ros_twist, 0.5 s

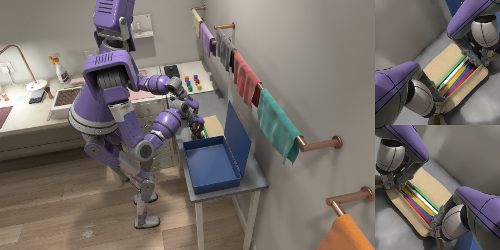R 384 -68 779, -12 1 -99, 96 26 -12, 0, tips 14 38 125, 22 49 125, 4 49 125, -12 47 122. L 384 54 780, -13 0 -99, -96 25 12, 0, tips 15 -37 125, 21 -49 125, 3 -47 126, -12 -47 122. Base. Camera 232 -1137 1757, 8 75 -65, 99 -16 -6

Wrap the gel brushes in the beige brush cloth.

right_twist: {linear: {x: 0.003, y: 0.000, z: 0.005}, angular: {x: -0.01, y: 0.03, z: 0.00}}
right_gripper: {position: 0.000}
right_thumb: {thumb_x: 0.000, thumb_y: 0.000, thumb_z: 0.000}
right_index: {index_x: 0.000, index_y: 0.000, index_z: 0.000}
right_middle: {middle_x: 0.000, middle_y: 0.000, middle_z: 0.000}
right_ring: {ring_x: 0.000, ring_y: 0.000, ring_z: 0.000}
left_twist: {linear: {x: 0.002, y: 0.000, z: 0.003}, angular: {x: -0.01, y: 0.02, z: 0.00}}
left_gripper: {position: 0.000}
left_thumb: {thumb_x: 0.000, thumb_y: 0.000, thumb_z: 0.000}
left_index: {index_x: 0.000, index_y: 0.000, index_z: 0.000}
left_middle: {middle_x: 0.000, middle_y: 0.000, middle_z: 0.000}
left_ring: {ring_x: 0.000, ring_y: 0.000, ring_z: 0.000}
cmd_vel: {linear: {x: 0.000, y: 0.000}, angular: {z: 0.000}}
